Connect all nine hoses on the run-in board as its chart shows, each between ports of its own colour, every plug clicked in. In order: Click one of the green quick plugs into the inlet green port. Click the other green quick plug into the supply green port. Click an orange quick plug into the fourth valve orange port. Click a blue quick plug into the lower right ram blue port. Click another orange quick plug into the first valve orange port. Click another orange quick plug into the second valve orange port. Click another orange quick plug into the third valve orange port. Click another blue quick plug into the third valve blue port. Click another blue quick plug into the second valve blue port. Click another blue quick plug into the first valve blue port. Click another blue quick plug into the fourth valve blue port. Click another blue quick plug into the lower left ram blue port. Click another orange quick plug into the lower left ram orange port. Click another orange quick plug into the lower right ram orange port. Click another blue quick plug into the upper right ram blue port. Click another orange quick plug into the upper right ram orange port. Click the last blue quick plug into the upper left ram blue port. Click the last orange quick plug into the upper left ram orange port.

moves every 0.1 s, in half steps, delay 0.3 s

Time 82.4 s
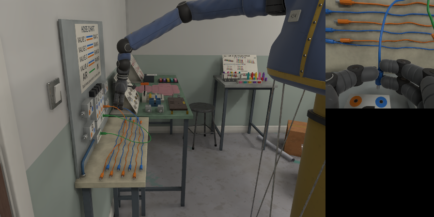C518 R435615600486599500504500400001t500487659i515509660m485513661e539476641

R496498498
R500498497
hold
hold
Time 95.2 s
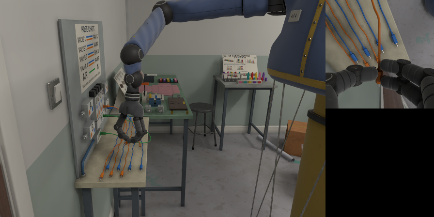C518 R464613492490598485584500446003t500486659i515509660m485513661e509479598

R467490565501538502500t500515491i500488493m500486492
R469488563501540502500i500487492
R469490563501540502500t500515490e514508524
R467488565500540500500t500516490i500486492m500485492e513504523
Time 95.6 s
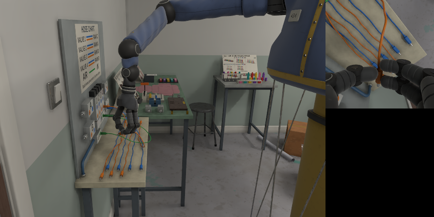C518 R458610505487598487568500427003t500486659i515509661m485512661e512478604

R466488566500540500500m500484491
R467488565501540502500
R466488563501540502500t500518488i500485490
R466488560501538502500
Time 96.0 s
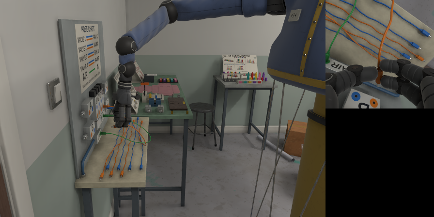C518 R449607521483598492541500409002t500486659i515509661m485512661e516477613

R467492552503532500500i500484490m500483490
R467492539502526499500t500517489i500485491m500484491e495510491
R471494521500516500500t500519488i500484490m500483490e490506485
R473496511501510502500t500516490i500486491m500485491
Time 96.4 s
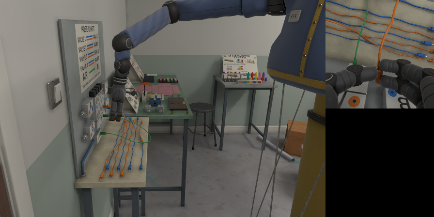C518 R442605533481598496517500402002t500486659i515509661m485512662e519477617

R483498504t500514491i500488492m500487492
R489496499
hold
hold
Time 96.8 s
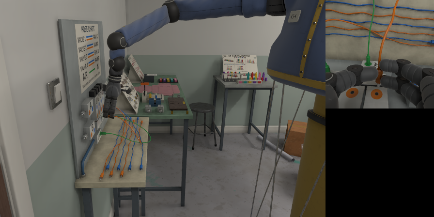C518 R434605539481598499503500400002t500486659i515509661m485512662e518476616

R503500497
hold
hold
hold
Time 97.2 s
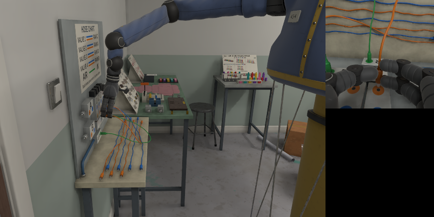C518 R433604540481598500503500400002t500486659i515509661m485512662e518476615

hold
R505498496
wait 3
R499500496
R496500495498502501500
R495500497500502503500
R493498498
R492498496
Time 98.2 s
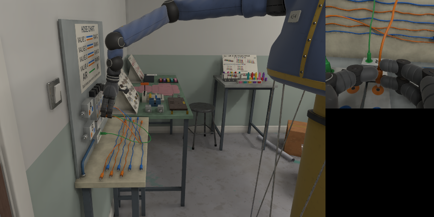C518 R433604539481598500503500400002t500486659i515509661m485512662e518476615

R492498496
R495500497
R495500497498500501500t500515491i500487492m500486492
Rt500517489i500486491m500484491
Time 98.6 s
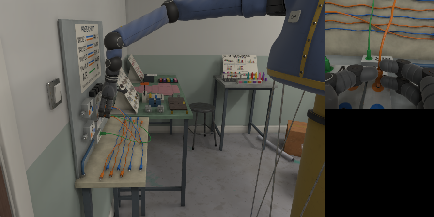C518 R431604539479598500502500400002t500486659i515509661m485512662e517477614

R497498497t500518488i500484490m500483490
Rt500519487m500482489
hold
hold
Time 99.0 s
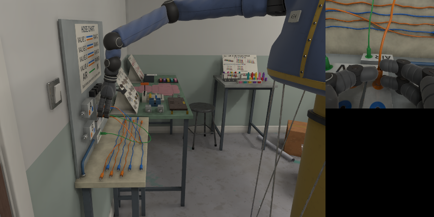C518 R429604539479598499502499400002t500486659i515509661m485512662e517477614

R497498497
R492498496
R489498496
R486498496
R482498497
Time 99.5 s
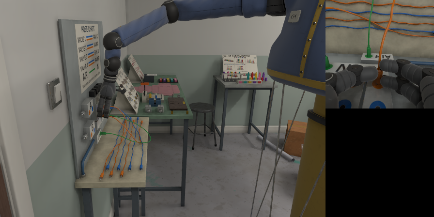C518 R429604539479598499502499400002t500486659i515509661m485512662e517477614

R483498495
R486496496
hold
hold
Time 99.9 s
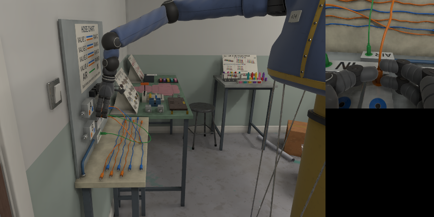C518 R427604539479598499502500400002t500486659i515509661m485512662e516477613

R496496498
R503496497m500483490
R506498498t500514491i500490492m500488492
Rt500504496i500500496m500497496
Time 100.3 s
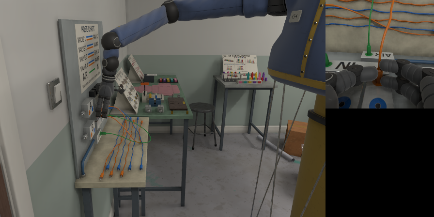C518 R427604539480598499503500400002t500486659i515509661m485512662e516477612

Rt500497499i500507498m500504498
Rt500495500i500509499m500505499
R505496496t500495500i500509500m500505499
Rt500497500i500504501m500503500
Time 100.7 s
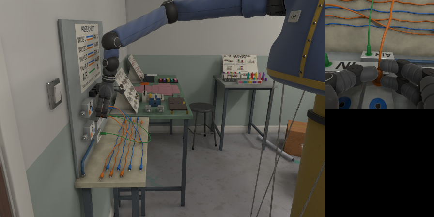C518 R427604539479598499502499400002t500486659i515509661m485512661e517477613

Rm500501500
R504498499t500501500
R509488498i500499500
R513478497
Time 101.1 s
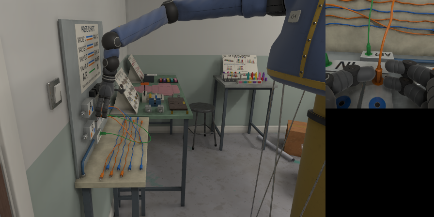C518 R427604539479598499502499400014t500481659i515518660m485517660e517477613

R515480503500504500500
R516488513502508499500
R520492528502516499500
R525492544502522499500e513502520
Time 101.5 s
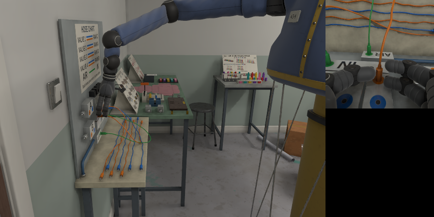C518 R429602539479598499502499400013t500482659i515517660m485517660e517476615

R530492566502530499500
R532492582502536499500
R533496592502540499500
R531498596502540499500
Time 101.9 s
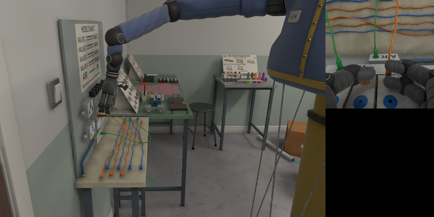C518 R432600545479598502492500400013t500482659i515517660m485517660e520475619

R529500597502540499500e530512535
R528500598500540497500e529508533
R528502598500540497500e525508528
R530508599502540499500
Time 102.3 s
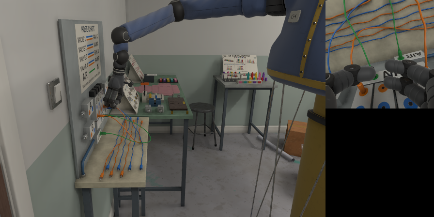C518 R438599564481598507465500406013t500482659i515517660m485517660e528475630

R528506596502540499500
R529518594502540499500
R530528589502538499500
R529540584500540497500
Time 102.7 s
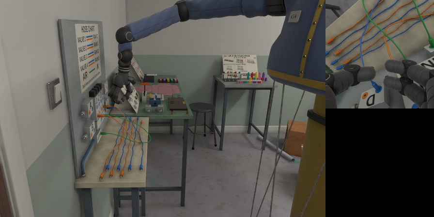C518 R444600588485598513437501423013t500482659i515517660m485517660e539475642

R524550575500540497500e499530496
R523562567502540499500e489534486
R520574553502540499500e482542478
R518586542500540500500e473550470
